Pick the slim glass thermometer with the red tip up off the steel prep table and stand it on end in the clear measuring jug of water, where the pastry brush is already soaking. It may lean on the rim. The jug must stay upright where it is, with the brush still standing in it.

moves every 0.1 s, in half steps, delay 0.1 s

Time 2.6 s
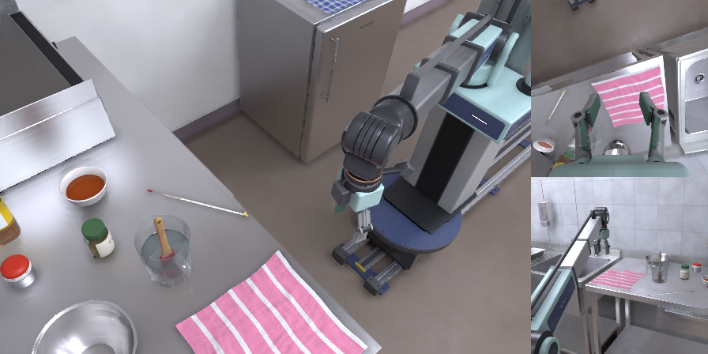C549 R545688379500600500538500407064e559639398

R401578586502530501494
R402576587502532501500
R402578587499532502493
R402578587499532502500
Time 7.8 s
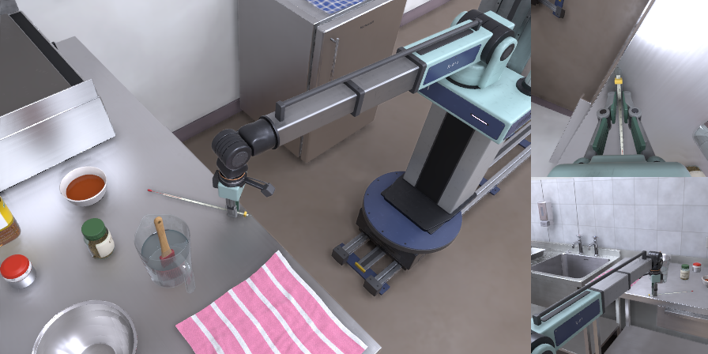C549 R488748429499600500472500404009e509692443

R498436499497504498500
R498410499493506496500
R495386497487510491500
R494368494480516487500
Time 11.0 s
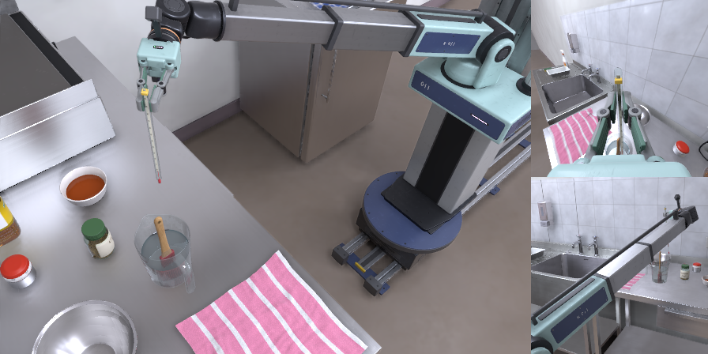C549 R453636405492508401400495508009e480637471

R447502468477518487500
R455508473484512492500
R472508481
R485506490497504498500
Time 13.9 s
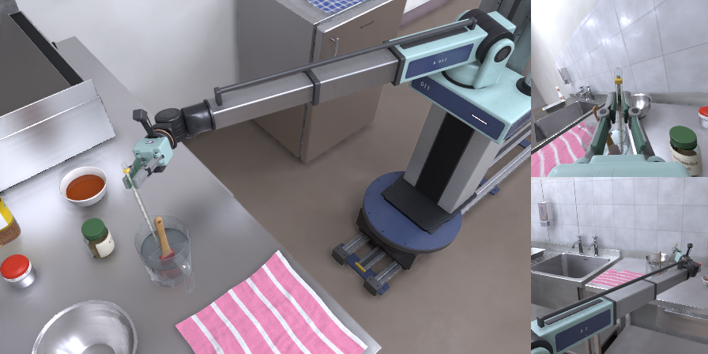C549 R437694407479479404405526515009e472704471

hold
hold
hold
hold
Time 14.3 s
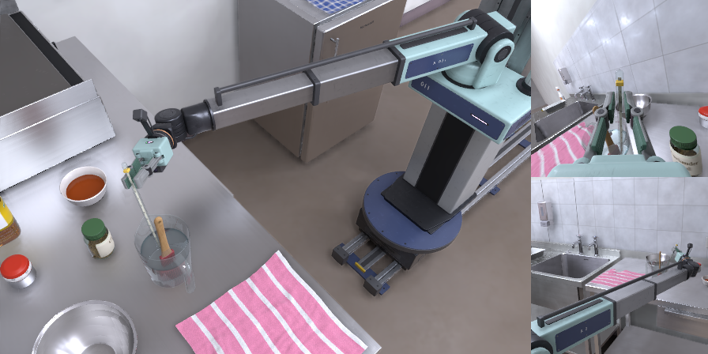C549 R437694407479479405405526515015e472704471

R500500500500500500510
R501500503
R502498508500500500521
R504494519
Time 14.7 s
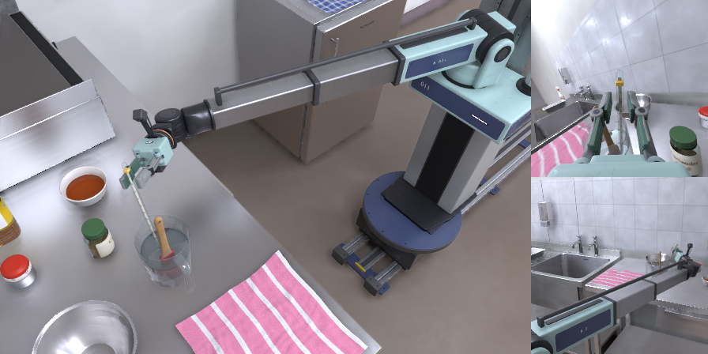C549 R437694407479479405405526515025e472704471

R507488536500500500524
R513482556
R518476581500500500524
R524470602
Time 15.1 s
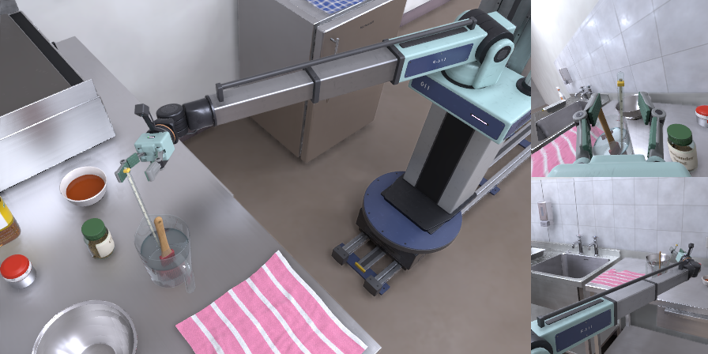C549 R437692412479479405405526515060e473703475

R525466612500500500525
R524466609
R520472594
R517478573
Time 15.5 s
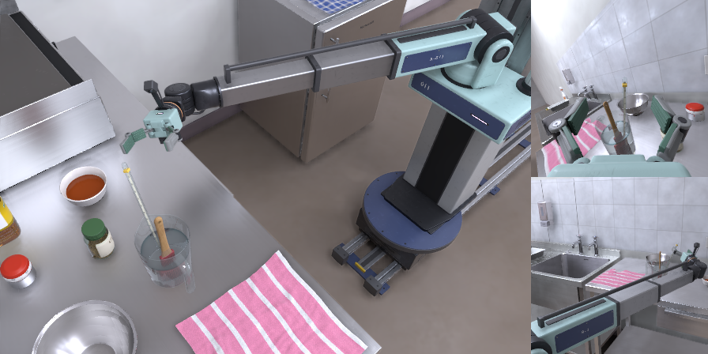C549 R441687428479479405405526515096e477699489

R510484550
hold
hold
hold
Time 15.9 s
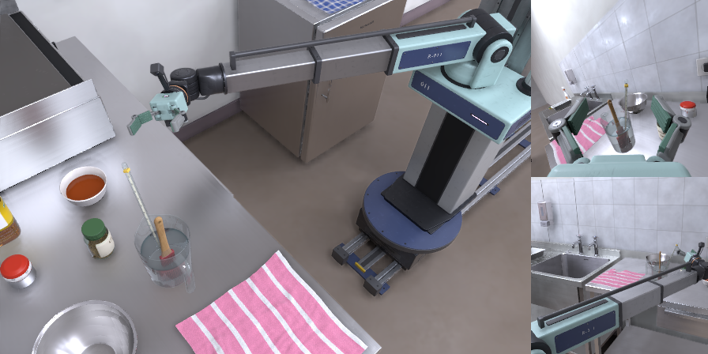C549 R443684437479479405405526515095e479696498

hold
hold
hold
hold
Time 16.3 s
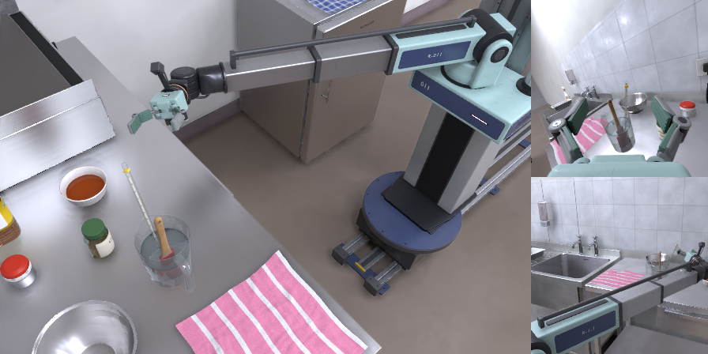C549 R443684437479479405405526515095e479696498

hold
hold
hold
hold
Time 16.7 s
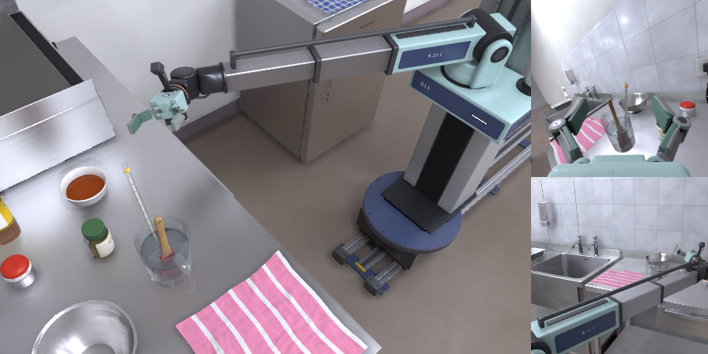C549 R443684437479479405405526515095e479696498

done
